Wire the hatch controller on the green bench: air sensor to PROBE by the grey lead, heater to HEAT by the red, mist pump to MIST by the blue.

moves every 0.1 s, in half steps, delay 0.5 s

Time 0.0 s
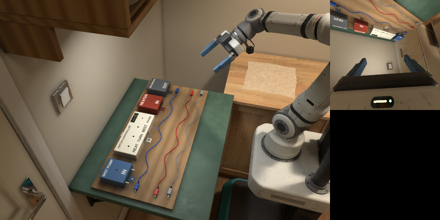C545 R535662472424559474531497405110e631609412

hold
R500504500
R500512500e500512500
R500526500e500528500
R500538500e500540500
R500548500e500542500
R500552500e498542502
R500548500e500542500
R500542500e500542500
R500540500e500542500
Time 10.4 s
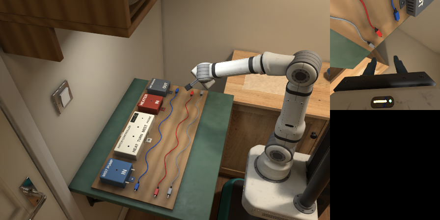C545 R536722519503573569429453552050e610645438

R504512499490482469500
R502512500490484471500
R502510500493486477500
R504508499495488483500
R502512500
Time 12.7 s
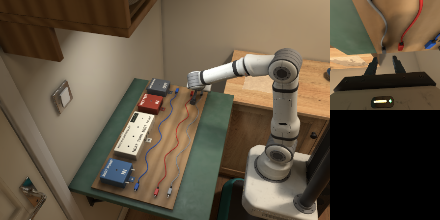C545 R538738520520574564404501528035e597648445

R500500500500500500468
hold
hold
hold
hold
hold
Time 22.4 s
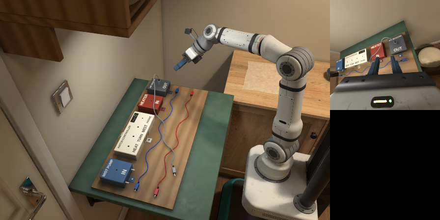C545 R506696512432574496538539584032e607646445

R487510380467508478500
R487508380469508476500
R487508380469508476500
R487508380471508475500
R487508382472508473500
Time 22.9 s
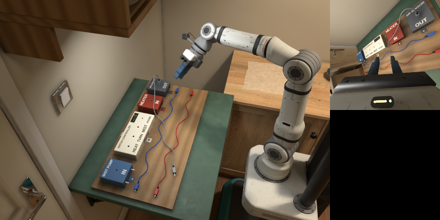C545 R505692481443578473551558564032e611645439

R487508382474508471500
R489508382476510470500
R489508380478510470500
R487510380479508467500
R487514384479508465500
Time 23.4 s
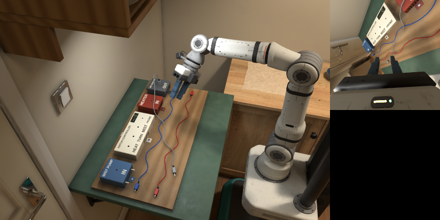C545 R503694451458579457568560543032e611645437

R489532392481508465500
R493552403483508465500
R494578430487508464500
R499594455489508463500
R502596479491506465500
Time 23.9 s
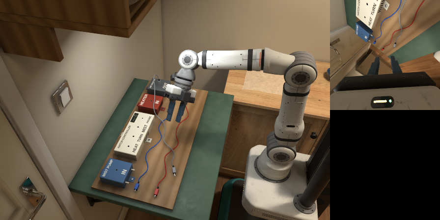C545 R500697421476579444586545526032e604646436

R505588493494506469500
R504572499497504474500
R506558501498504480500
R502540500500502488500
R502526500
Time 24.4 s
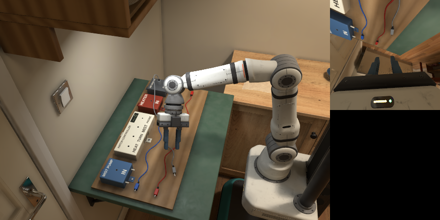C545 R499712403495577436597520516032e593648436

R500516500
R500510500
R500506500
hold
hold
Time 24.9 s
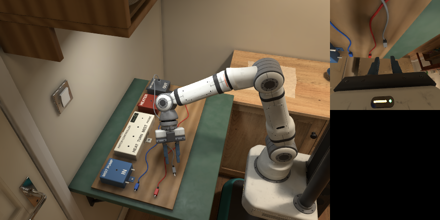C545 R500729402508574434599500512032e581652436

hold
hold
R502514500
R506530499
R506542499498500500500
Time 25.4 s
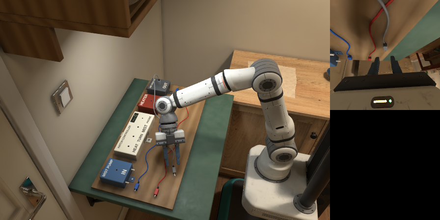C545 R500732402509574434599499512032e580652436

R504542499
R502534500
R502524500
R502512500
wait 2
R500504500502500500468
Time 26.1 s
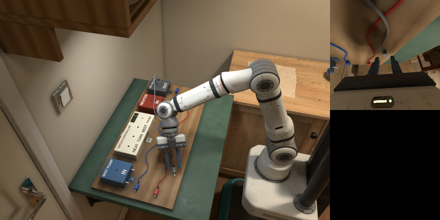C545 R501740401508574433599500512032e577653437

hold
hold
hold
hold
hold
hold
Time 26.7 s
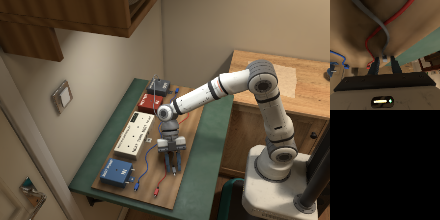C545 R501742401508574433599501512028e577653437

hold
R500482502500500502500
R496460503502500508500
R495444505502502520500
R493446504504502530500
R489446506507504535500
R485444509511504537500
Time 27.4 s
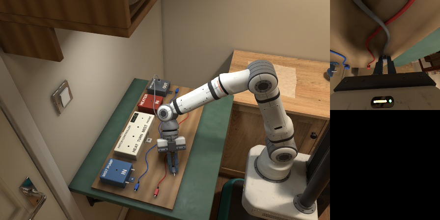C545 R501742401508574433599501512012e577653437

R485442517515504536500
R482444524517504535500
R478450531519502535500
R471456540523502532500
R469464549526502529500
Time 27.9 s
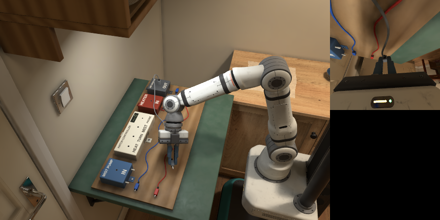C545 R499729403490576436597522511012e592648436

R466472556528502529500
R465482560530502527500
R465488562531502524500
R463492562533502522500
R464494564534504520500
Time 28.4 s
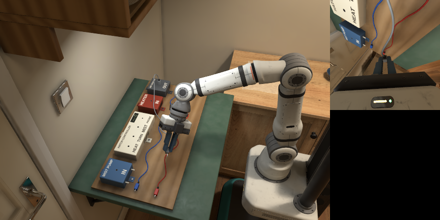C545 R493715411464579450586548515012e604646435

R466496564536504517500
R468496563538502515500
R468494563539502511500
R468494565538504509500
R470494563540504506500
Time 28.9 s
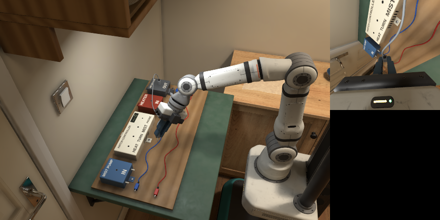C545 R485712424447579470575560527012e606646435

R472494563541504502500
R471498561540504498500
R471500561540506496500
R475504560540506494500
R477510558539506492500
